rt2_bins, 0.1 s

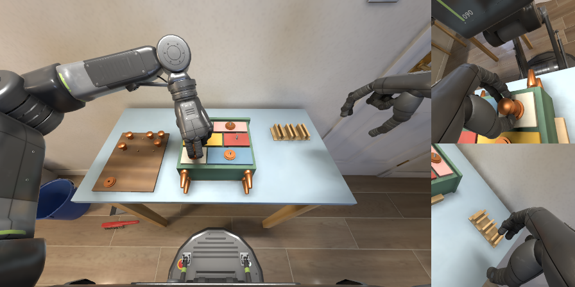R 381 -345 229, 0 0 -100, 94 33 0, 55, tips 15 12 125, 24 81 125, 6 82 125, -10 40 66, -22 39 59. L 368 64 135, 0 1 -100, 93 38 0, 24, tips 15 -26 124, 24 -66 125, 6 -66 126, -10 -43 56, -22 -42 51. Base. Head 0 46. Camera 133 -2 468, 60 0 -80, 0 -100 0

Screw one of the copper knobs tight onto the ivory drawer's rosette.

0 128 128 128 128 128 128 110 128 128 128 128 128 128 128 128 128 128 128 128 128 128 128 128 129 128 129 127 170 177 128 129 128 128 127 128 128 127 128 128 128 128 128 128 128 128 128 128 128 128
